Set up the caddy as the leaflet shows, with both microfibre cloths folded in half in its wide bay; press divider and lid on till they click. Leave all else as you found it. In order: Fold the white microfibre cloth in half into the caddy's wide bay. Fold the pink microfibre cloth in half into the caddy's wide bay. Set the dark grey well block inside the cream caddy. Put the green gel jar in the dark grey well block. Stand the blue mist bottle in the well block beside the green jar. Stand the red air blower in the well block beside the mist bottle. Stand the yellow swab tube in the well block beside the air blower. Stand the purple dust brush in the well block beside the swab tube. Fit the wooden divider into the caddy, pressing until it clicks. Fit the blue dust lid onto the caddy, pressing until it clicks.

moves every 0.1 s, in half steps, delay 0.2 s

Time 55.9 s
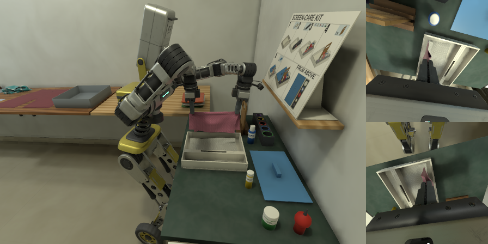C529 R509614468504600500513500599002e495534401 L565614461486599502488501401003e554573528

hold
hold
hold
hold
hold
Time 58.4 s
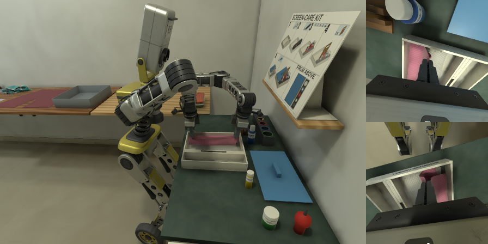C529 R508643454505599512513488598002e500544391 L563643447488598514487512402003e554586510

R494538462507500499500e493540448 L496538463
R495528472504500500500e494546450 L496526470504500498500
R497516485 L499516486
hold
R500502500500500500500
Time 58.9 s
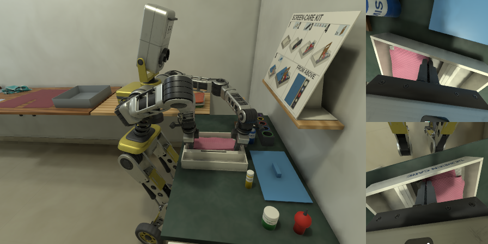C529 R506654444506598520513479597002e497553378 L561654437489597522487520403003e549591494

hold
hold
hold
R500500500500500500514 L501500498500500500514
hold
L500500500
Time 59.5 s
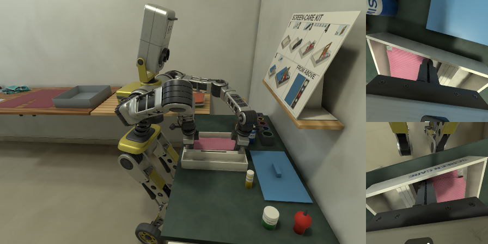C529 R506654443506598520513479597002e497554377 L561654436489597522487520403003e548591493

hold
R500498500 L500496500
R500484500 L500484500
R500466500 L500466500
R500450500 L500450500
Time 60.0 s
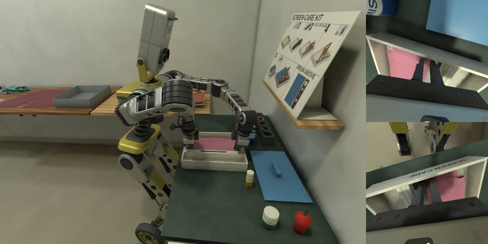C529 R506654443506598520513479597016e497554377 L561654436489597522487520403017e548591493

R500440500 L500440500
R500436500 L500436500
R500440500500498500500 L499436502502498501500
R502456497500492500500 L499442506501490503500
R505470491497486501500 L500448512497480505500
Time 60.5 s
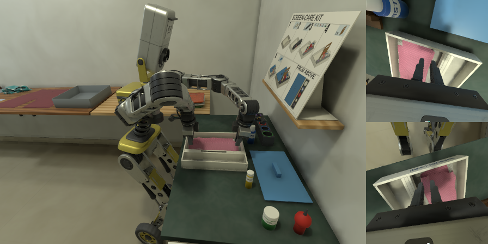C529 R506641443506598520513479597016e488547374 L561640436489597521487520403017e549584494

R511474476496476502500 L504450530496472507500e513468542
R518472460495468502500 L506450547495466509500e517462563
R525470443496464500500 L509452558495464509500e519468573
R529472436496462500500 L509458565495464509500
R530474434493462501500 L508460571494464506500
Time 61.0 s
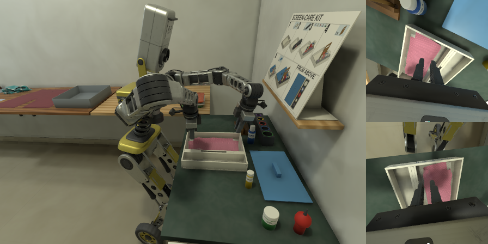C529 R509630436501598518493482598016e479548365 L562624444480597515509517402017e552574506

R530472434493462501500 L509458574494464506500
R529472436494462499500 L509456574493464508500
R529472436494462499500 L508454571493464508500
R528472438492462498500e483500493 L509456569493464505500
R530472439493462496500 L511462570493464505500
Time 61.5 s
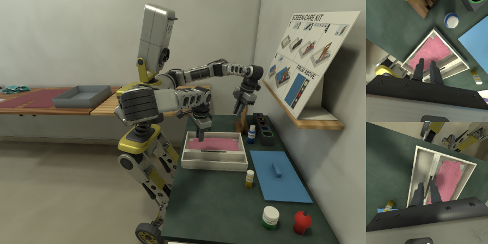C529 R517622418496599513459487590016e472553358 L564613463471596500541513410017e554571531

R531472437495464497500 L514470572493464505500
R532472435495464497500 L519480573493464505500
R532472435495462497500 L522488575491464504500
R531474437495462497500 L526494579492464502500e464504580
R531476437496462495500 L530502581492464502500e463510573
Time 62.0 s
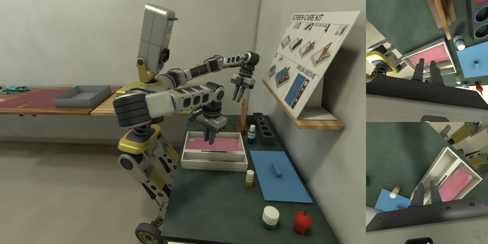C529 R524615403496600507433492574016e469554356 L568605481470594484567509426017e550572550

R531476437494462494500 L533506579491464500500e462516568
R531476442496464495500 L536514578491464500500
R528474447496466495500 L539516577491464500500
R520480461498474496500 L544522573491464500500
R512484475497484498500 L548528566492464498500
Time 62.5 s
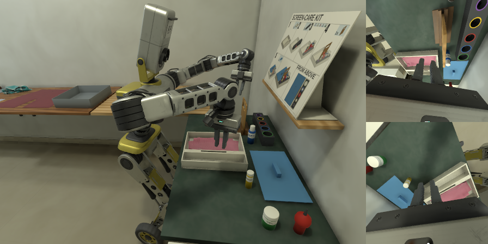C529 R533608386498600502411497546016e468556355 L576605502478592467588504452017e539575569

R507492488498492499500 L552534555492466498500
L553540540494470499500
L554544514495476497500
L554550489497482498500
L555556460498490499500
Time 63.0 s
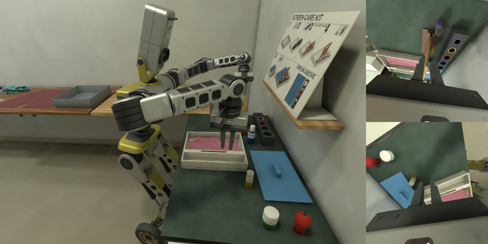C529 R536605380500600500406500533016e468556355 L589613518491588454598501482017e533580578

L555560439499494497500
L550558425501500498500
L545554417
L538550416500504500500
L530544423503506499500
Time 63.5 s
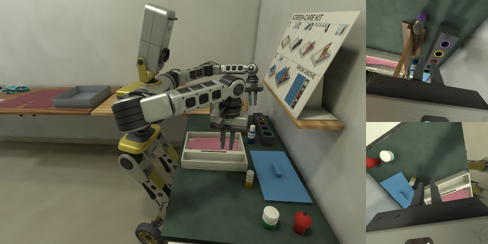C529 R536605380500600500406500534016e468556355 L605630505496588452600500491017e545586563

L521532438503506499500
L515520458501504498500
L507512479
hold
hold
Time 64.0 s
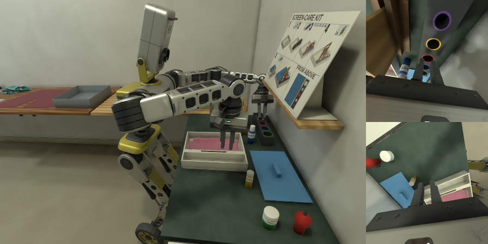C529 R536605380500600500406500534016e468556355 L611639489494588454599500487017e551589549

hold
hold
L500500500500500500540
L500500500500500500540
L500500500500500500540
L500500500500500500516
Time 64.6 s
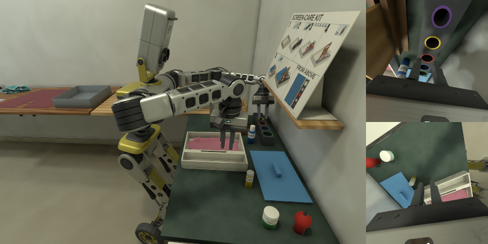C529 R536605380500600500406500534016e468556355 L612639488494588453599499487044e551589548

hold
hold
L499504497
L499510493
L499518490499502502500
L498524487
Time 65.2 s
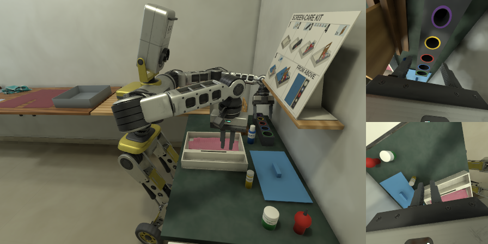C529 R536605380500600500406500534016e468556355 L612640488494588453599499487073e551589548

L499526486
L500526488
L498518492
L498508495
hold
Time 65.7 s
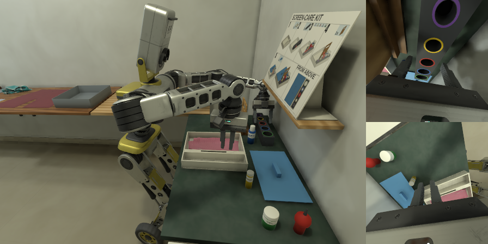C529 R536605380500600500406500534016e468556355 L611646485493588453599500486073e552592546

hold
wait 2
L500500500500500500460
L500500500500500500460
L500500500500500500460
L500500500500500500490
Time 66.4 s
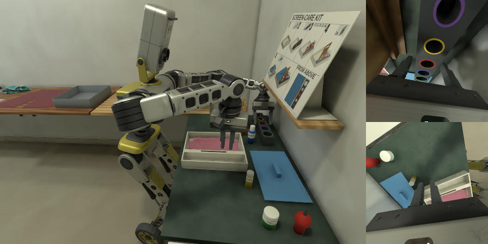C529 R536605380500600500406500534016e468556355 L611647484493588453599500486057e552592545

L500494500500500500490
L500484500500500500490
L500474504500496500500
L499474513500490500500
L498464531500488500500
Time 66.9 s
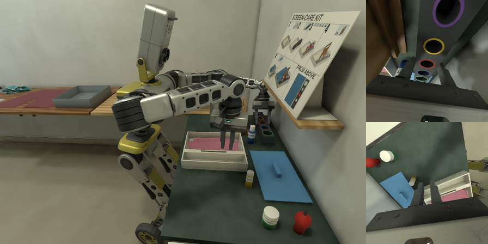C529 R536605380500600500406500534016e468556355 L611645484493588453599500486056e552592545

L496448555500488500500
L492434571500488500500
L488428578500490500500
L486426582500492500500
L484426581500494500500e470470549
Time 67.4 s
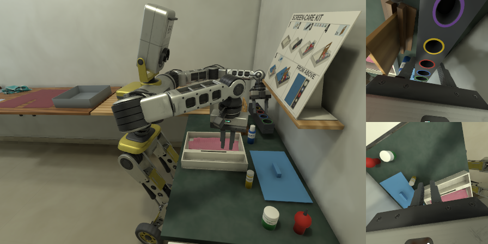C529 R536605380500600500406500534016e468556355 L610632497499588453600500498056e548587556

L481424579500494500500e470470545
L477424577499494502500e467474541
L474424575499494502500
L470424573500494500500
L462426563500494500500
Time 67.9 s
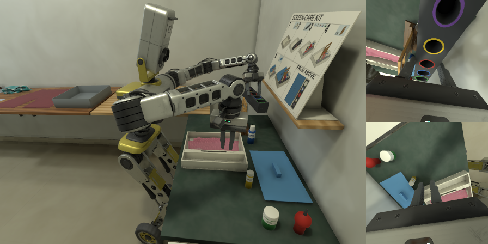C529 R536605380500600500406499534016e468556355 L605612519502588453600500504056e539579570

L453434551500492500500
L447446532500490500500
L441460510500490500500
L434474483500488500500
L425488458500486500500
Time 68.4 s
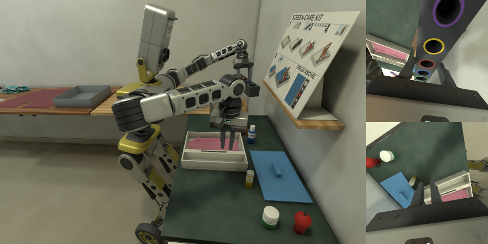C529 R536605380500600500406500534016e468556355 L593594533506588453599500512056e529576580

L422500439499484502500
L424510427499484502500
L429516418499484502500
L434520414500484500500
L439522413500484500500
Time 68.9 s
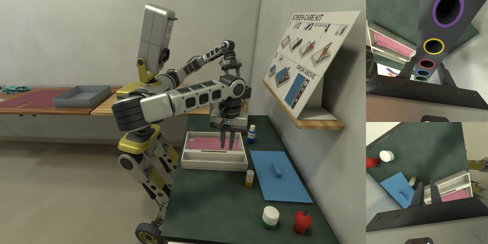C529 R536605380500600500406500534016e468556355 L571594516513588455596500528056e520579588

L441520409499482502500e524482482
L445518407499480502500
L449512404500478500500
L455506401500474500500
L462496400497470501500
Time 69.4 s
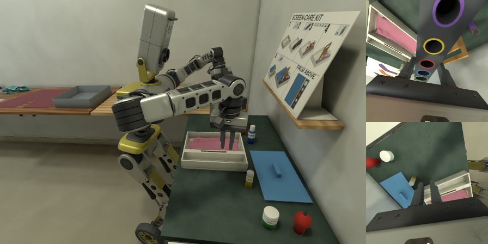C529 R536605380500600500406500534016e468556355 L555599492521588459589500545056e528574581

L468488399497466501500e564436399
L475484398500464500500e555426382
L479488396500466500500
L479500396498470499500
L475512398498476499500
